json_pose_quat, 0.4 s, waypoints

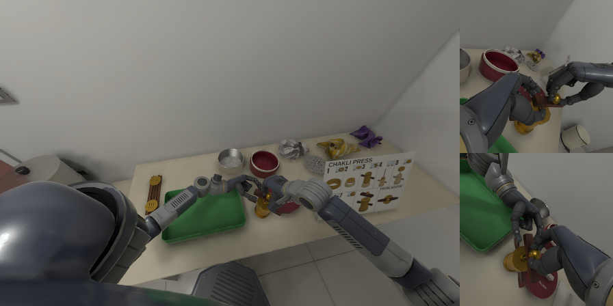R 423 -24 176, -1 1 -100, 70 72 0, 19, tips 15 30 124, 24 63 125, 6 66 125, -10 43 56, -22 42 51. L 434 26 152, -15 -94 -30, -99 16 0, 39, tips 15 -20 124, 24 -74 125, 6 -74 125, -10 -40 66, -22 -39 60. Base. Head 20 49. Camera 106 27 761, 62 23 -75, 35 -94 0
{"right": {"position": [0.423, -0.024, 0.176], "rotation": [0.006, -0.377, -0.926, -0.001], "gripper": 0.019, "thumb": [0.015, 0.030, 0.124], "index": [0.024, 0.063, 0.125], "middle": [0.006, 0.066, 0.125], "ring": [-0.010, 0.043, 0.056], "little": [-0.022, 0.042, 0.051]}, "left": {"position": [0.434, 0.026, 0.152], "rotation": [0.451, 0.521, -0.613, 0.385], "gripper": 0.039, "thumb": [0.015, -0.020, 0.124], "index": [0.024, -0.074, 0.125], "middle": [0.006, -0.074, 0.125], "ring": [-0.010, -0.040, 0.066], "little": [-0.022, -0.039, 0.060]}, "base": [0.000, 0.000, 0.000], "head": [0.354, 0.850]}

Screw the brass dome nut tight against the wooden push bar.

{"right": {"position": [0.425, -0.024, 0.175], "rotation": [0.001, -0.713, -0.701, 0.000], "gripper": 0.005, "thumb": [0.017, 0.047, 0.119], "index": [0.023, 0.056, 0.123], "middle": [0.006, 0.054, 0.121], "ring": [-0.010, 0.043, 0.055], "little": [-0.021, 0.041, 0.051]}, "left": {"gripper": 0.040, "index": [0.024, -0.075, 0.125], "middle": [0.006, -0.075, 0.125], "little": [-0.021, -0.039, 0.060]}}
